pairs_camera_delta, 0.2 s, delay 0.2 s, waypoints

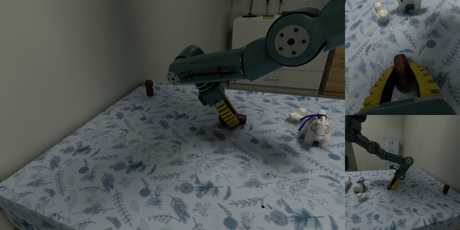R 195 14 701, 62 73 28, -19 48 -86, 30. Base. Camera 378, -7 -88 -48

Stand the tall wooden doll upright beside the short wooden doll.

position x=-53 y=-35 z=+7 rotation rx=+8.6 ry=-3.1 rz=+11.5 grip=-7 | base forward=+1 left=+0 turn_left=+0.0
